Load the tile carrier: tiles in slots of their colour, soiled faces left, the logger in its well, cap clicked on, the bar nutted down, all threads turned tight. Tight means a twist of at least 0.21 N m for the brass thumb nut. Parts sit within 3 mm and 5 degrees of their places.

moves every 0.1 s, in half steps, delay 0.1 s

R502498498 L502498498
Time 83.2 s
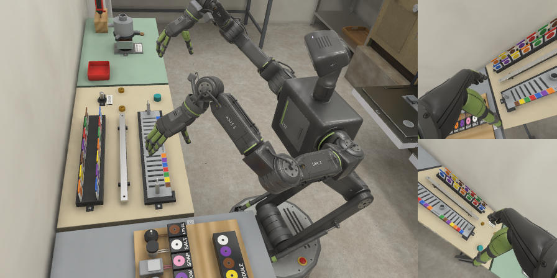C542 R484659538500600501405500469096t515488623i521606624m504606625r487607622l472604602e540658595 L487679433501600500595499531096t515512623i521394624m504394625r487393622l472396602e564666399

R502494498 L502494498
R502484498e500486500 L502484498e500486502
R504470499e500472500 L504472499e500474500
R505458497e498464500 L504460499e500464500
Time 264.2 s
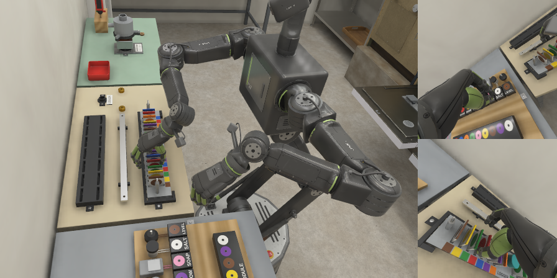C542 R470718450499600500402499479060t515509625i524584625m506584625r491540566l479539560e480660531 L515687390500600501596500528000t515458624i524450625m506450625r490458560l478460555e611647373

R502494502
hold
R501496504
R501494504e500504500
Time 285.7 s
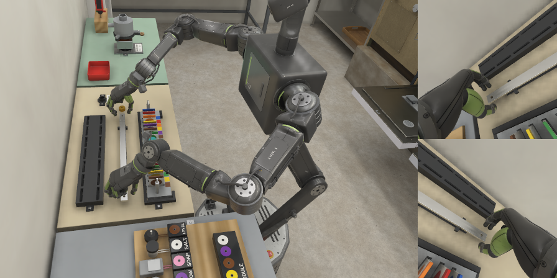C542 R430728529500600500402500479040t515519624i524574625m506574625r490540566l479539560e492661600 L452728424500600500598500521040t515481625i524426625m506426625r490460566l479461560e542676389

R502498500 L502498498500502500500
hold
L502498498500500500500
hold
hold
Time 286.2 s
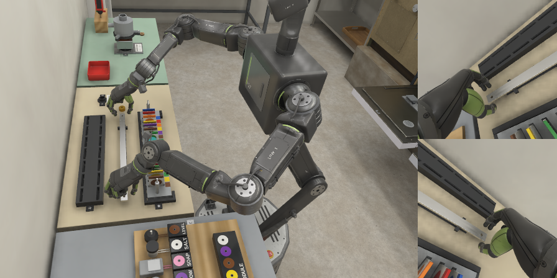C542 R430728529500600500402500479040t515519624i524574625m506574625r490540566l479539560e492661600 L452728424500600500598500521040t515481625i524426625m506426625r490460566l479461560e542676388

R503498496
L502498498
hold
L502498498
R504496499
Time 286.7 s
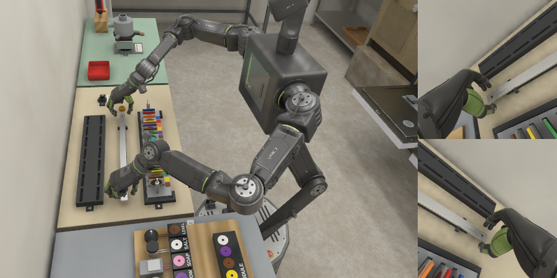C542 R430728528500600500402500480040t515519624i524574625m506574625r490540566l479539560e491661600 L452729423500600500598500521040t515481625i524426625m506426625r490460566l479461560e542676388

hold
R502502500t500505500i500495500m500495500 L502504498t500493499i500504500m500504500
R502514500 L503514496
R502518498i500495500m500495500 L503520496502500498500t500494500i500504500m500504500
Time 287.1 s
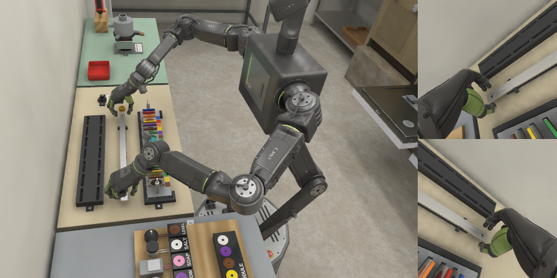C542 R430728528499600500402500480035t515522624i524571626m506572625r490540566l479539560e491661600 L452730423500600500598500521035t515478624i524428625m506428625r490460566l479461560e542676388

R502514498t500504500i500495500m500495500 L502516498t500497500i500504500m500504500
R502510498t500504500i500495500m500495500 L502510500500500500500t500497500i500504500m500504500
R502506500t500504500i500494500m500495500 L502506500t500496500i500504500m500504500
R502502500t500504500i500494500m500495500 Li500504500m500504500
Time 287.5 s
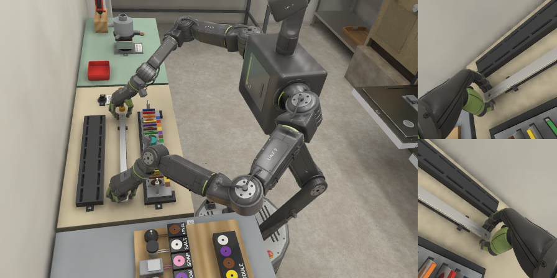C542 R430732528500600500402500479024t515527624i524565626m506565625r490540566l479539560e491663599 L452733423501600501598499521025t515473624i524433625m506433625r490460566l479461560e542678389

Rt500504500i500494500m500495500 L502500500t500497500i500504500m500504500
Rt500499500i500499500m500495500 Lt500496500i500504500m500504500
Rt501505499i499497499m500498499r500500499l500500499 Lt500499500i499500500m499500500
Rt501512497i499495498m500497498r500500497l500500498 L502496500t501494498i499502499m500502499r500500499l500500499
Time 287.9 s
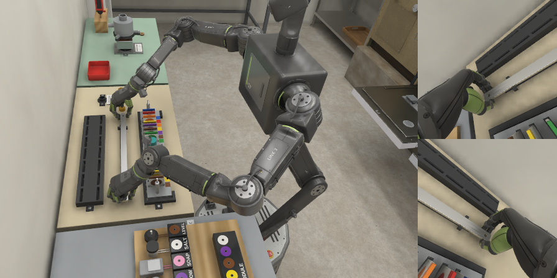C542 R430732528499600500402499480020t515526625i524562626m506561626r490540566l479539560e491663599 L452733423501600501598499521020t515471625i524437625m506436625r490460566l479461560e542678389

R502496500t502517495i499493497m499496497l501500497 Lt501488496i499504498m500504498r500500497l501500497
R502494500r500500497 L502494500t502486496i500506499m500506498
R502490498t501515496i499492498m500493498r500500497l501501497 L502490500i500506499r500500497l501499497
R502486498m500492497r500500497 L502488498i499507498m499507497r500500497l501500497
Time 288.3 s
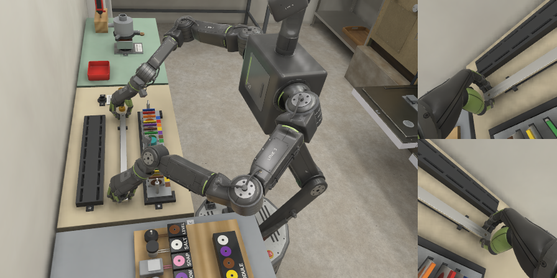C542 R430732528500600500402500479017t515530624i524562625m506562625r490540563l479539557e491663599 L452733423501600501598499521018t515469624i524436625m506436625r490460563l479461557e542678389

R502484498r500500497l500500498 L502486500t501488497r500500497l500500498
R502488500r500501497l500500498 L502488500r500500497l500500498
L502492500
Rm500493497r500501497l500501498 Lt501487496m500506498r500499497l500499498
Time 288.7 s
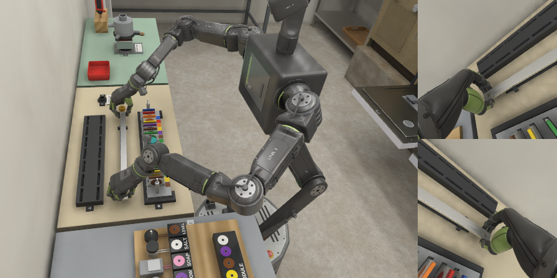C542 R430730528500600500402500480017t515529624i524561626m506561625r490541559l479540554e491662599 L452731423501600501598499521018t515469624i523437625m506437625r491460559l479460554e542677389

hold
R502496498
Rr500501499l500501499 Lr499499499l500499499
hold
R502496498
Rr499501499l500501499 Lr500498499l500499499
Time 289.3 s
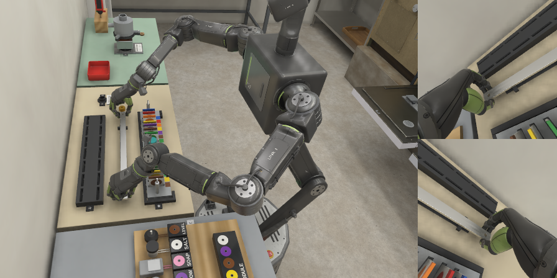C542 R430730528500600500402500480017t515529624i524561626m507561625r490542556l478541551e491662599 L452731423501600501598499521018t514469624i523437625m506436625r490458557l478459552e542677389

R502496498
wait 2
R502462498 L504462501
R504428499 L504428501
R512412502 L510410502
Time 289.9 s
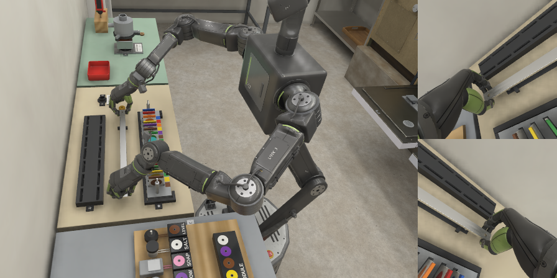C542 R430725528499600500402499480017t515529624i524561626m507561625r489543556l478542551e491661600 L452726423501600501598499521018t514469624i523437625m506436625r490457556l478458551e542676388

R524414505 L524410505
R545426509 L545424509
R567444513e524476531 L566444515
R582468516e531484537 L582470518
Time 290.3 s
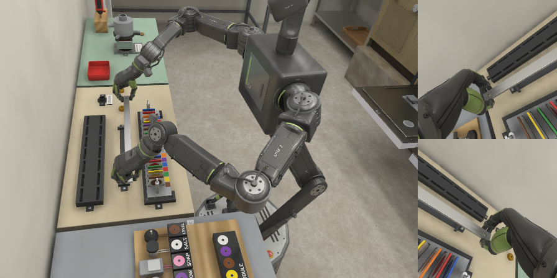C542 R437708530499600500402499480017t515529624i524561626m507561625r489543556l478542551e494654604 L459709424501600501598499521018t514469624i523437625m506436625r490457556l478458551e544668384

R588490517e533490537 L588490519500500500500
R578506515e531500531 L578506517
R561512512 L560514514
R533514507 L531516508
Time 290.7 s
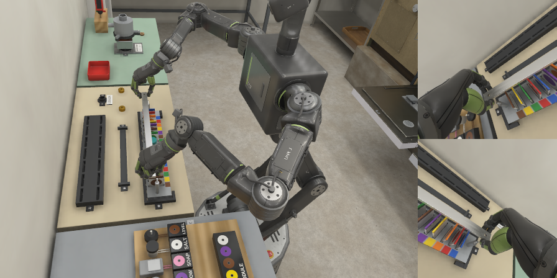C542 R455706534499600500402499480017t515529624i524561626m507561625r489543556l478542551e501652612 L476707428500600500598500521018t514469624i523437625m506436625r490457556l478458551e553667379

R510516502 L509516504
R500510498 L502510500
R502506498 L502506500
hold
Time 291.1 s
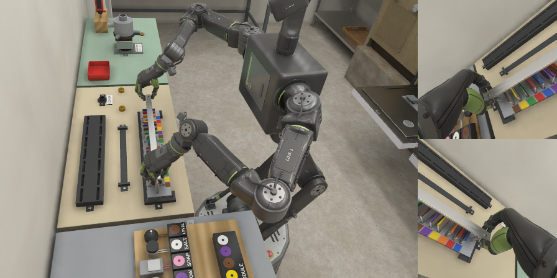C542 R457710534499600500402499480017t515529624i524561626m507561625r489543556l478542551e503653614 L478711429501600501598499521018t514469624i523437625m506436625r490457556l478458551e555668378

hold
hold
hold
R500500498 L502500500
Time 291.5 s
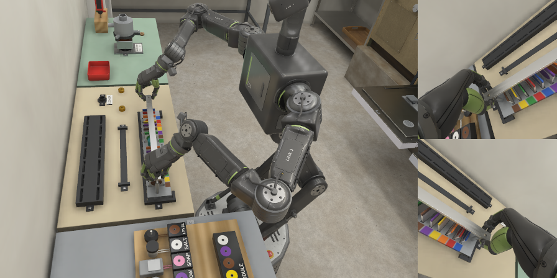C542 R457710534499600500402500480017t515529624i524561626m507561625r489543556l478542551e503653614 L479711429501600501598499521018t514469624i523437625m506436625r490457556l478458551e556668378

R500502498 L502502500
R500502498 L504502501
R502502498 L504502501
R502502498 L502504500
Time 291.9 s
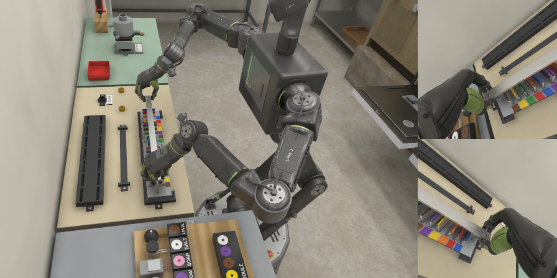C542 R456711534500600500402500480017t515529624i524561626m507561625r489543556l478542551e503654613 L479712429501600501598499521018t514469624i523437625m506436625r490457556l478458551e556669378

R502504498t503515496 L502504500
R502504500 L502504500
R502504500 L502504500
hold
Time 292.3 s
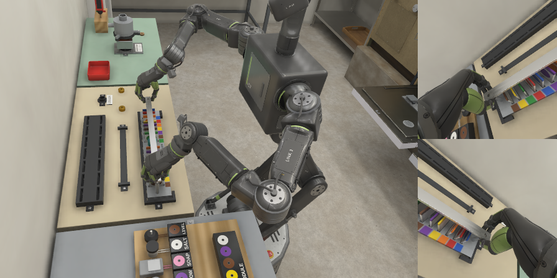C542 R456712534499600500402500479017t515529624i524561626m507561625r489543556l478542551e503654613 L479713429501600501598499521018t514469624i523437625m506436625r490457556l478458551e556669378

hold
hold
R504504499 L502506500
R504512499 L502512500
R502516498 L502514500
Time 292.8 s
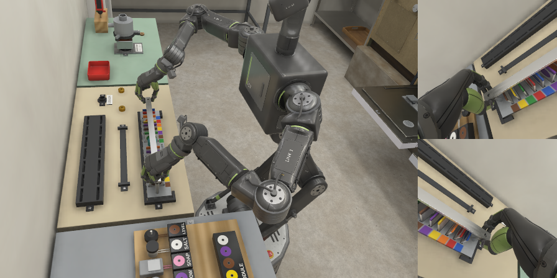C542 R457713534499600500402499479017t515529624i524561626m507561625r489543556l478542551e503654613 L479714429501600501598499521018t514469624i523437625m506436625r490457556l478458551e556670378

R502514500 L502514502
R502508500 L502510502
R502502498 L502504500
R502500498
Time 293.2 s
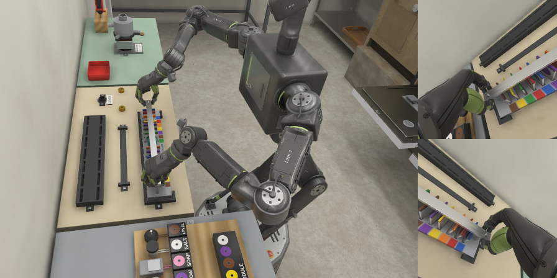C542 R457717534500600500402500480017t515529624i524561626m507561625r489543556l478542551e503656613 L479718429501600501598499521018t514469624i523437625m506436625r490457556l478458551e556671379

hold
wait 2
Rt501508498i499496499m499497499 Lt501494498i500503499m500503498
R502494498t499500500i500499500m500499500 L502494500t499500500i500501500m500501500
R502492498t500498500i500502500m500502500 Lt500502500i500498500m500498500
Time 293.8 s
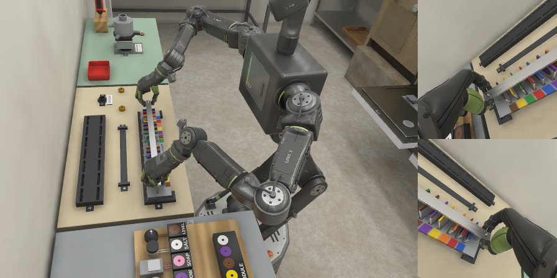C542 R457717534500600500402500479018t515529624i524561626m507561625r489543556l478542551e502656613 L479718429501600501598499521018t514469624i523437625m506436625r490457556l478458551e557671379

R500486500t500496500i500504500m501504500 L504486501t500504500i500496500m500496500
R493454503500504500500t501491499i500513499m500512499r500499502l500499501 L507450495500498502500t501510500i500489500m500489500r500501502l500501501
R478426510500510500500t500485500i500517500m500516500r500498506l501498505 L515414485t501512500i500489500m500489500r500503504l501502505
R438448523500518500500t500490500r500499504l500499503 L544416454498496500500r500501505l500501503
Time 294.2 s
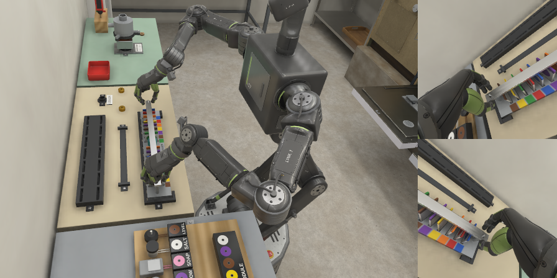C542 R456712534500600500402500481028t515524624i524567626m507567625r490542556l478542551e502654613 L479713429500600501598500521029t514475624i523431625m506431625r490457556l478458551e557669378

R404494534500524500500i500506500r500500503l501499505 L572436423r500501503l501502505
R400544533500518500500r500499505l500500503 L584450406500496500500t500501500r500500502
R415578530500510500500l500500502e476518475 L586456403500494500500r500500502l501501504
R436588524t500501500m499500500l500500502e482526478 L588456405r500500502l500500502
